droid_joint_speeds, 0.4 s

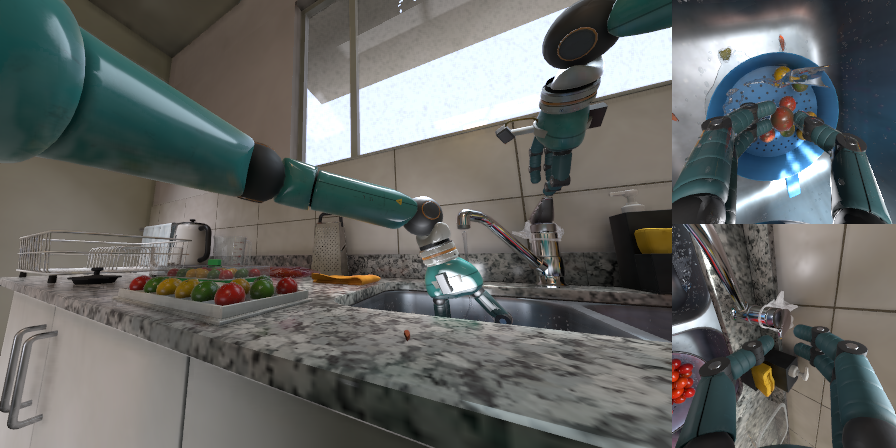R joints 137 59 -81 90 62 -73 67, 717 -111 373, 82 0 -57, 57 -1 82, 21, tips 0 -20 145, 12 19 147, -12 19 147. L joints 122 48 -93 78 -70 58 -53, 618 23 85, 10 -33 -94, -26 -92 30, 20, tips 0 18 145, 12 -17 146, -12 -20 147. Torso joints 350. Base. Head 29 -9. Camera 165 41 227, 86 48 15, 49 -87 0

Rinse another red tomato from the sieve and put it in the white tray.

[0.00, 0.00, 0.00, 0.00, 0.00, 0.00, 0.00, 0.83, 0.000, 0.000, 0.000, 0.000, 0.000, 0.000, 0.000, 0.000, 0.000, -0.17, 0.00, 0.19, -0.31, 0.06, -0.14, -0.52, 0.96, 0.000, 0.000, 0.000, 0.000, 0.000, 0.000, 0.000, 0.000, 0.000, 0.000, 0.000, 0.000, 0.000, 0.00, 0.00]
